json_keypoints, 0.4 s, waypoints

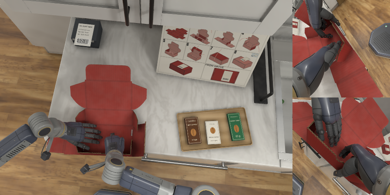R 467 -50 933, -9 -2 -100, 96 28 -9, 54, tips 15 8 127, 23 76 124, 6 78 124, -10 40 64, -21 39 58. L 496 120 931, 0 25 -97, -6 97 25, 30, tips 55 -104 74, 27 -144 97, 4 -153 102, -18 -145 97, -40 -123 85. Base. Camera 381 -194 1990, 30 3 -95, 11 -99 1
{"right": {"points": [478.0, -47.0, 1052.7, 432.0, -60.2, 936.7, 502.3, -39.7, 929.7], "thumb": [15.0, 8.4, 126.6], "index": [23.2, 76.0, 124.4], "middle": [6.2, 78.0, 123.7], "ring": [-10.0, 40.3, 64.4], "little": [-21.5, 39.4, 58.0]}, "left": {"points": [495.6, 89.5, 1047.3, 494.1, 143.8, 937.4, 497.1, 95.9, 924.9], "thumb": [55.2, -103.9, 74.0], "index": [26.9, -143.7, 96.7], "middle": [3.9, -153.3, 101.7], "ring": [-17.8, -144.5, 97.0], "little": [-40.3, -123.3, 84.6]}, "base": [0.0, 0.0, 0.000]}

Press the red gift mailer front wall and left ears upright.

{"right": {"points": [481.7, -46.7, 1045.6, 457.9, -53.7, 927.8, 477.1, -48.2, 925.3], "thumb": [18.7, 55.5, 111.7], "index": [20.1, 39.4, 118.0], "middle": [5.5, 44.8, 117.4], "ring": [-9.9, 40.2, 60.0], "little": [-19.9, 39.4, 54.6]}, "left": {"points": [497.9, 88.1, 1074.8, 493.8, 143.4, 966.5, 496.1, 105.0, 954.3], "thumb": [55.2, -104.0, 73.9], "index": [26.9, -144.2, 96.2], "middle": [7.6, -134.5, 117.8], "ring": [-18.1, -144.8, 97.6], "little": [-40.5, -123.9, 83.9]}, "base": [0.1, 0.1, 0.000]}
